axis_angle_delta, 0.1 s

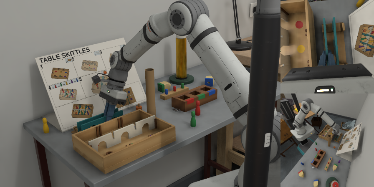R 586 299 42, -10 36 -93, 96 28 0, 6. Camera -613 614 641, 87 -33 -38, -37 -93 -5

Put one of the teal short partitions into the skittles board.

position: 0.0 0.0 1.0; gripper: 0.0
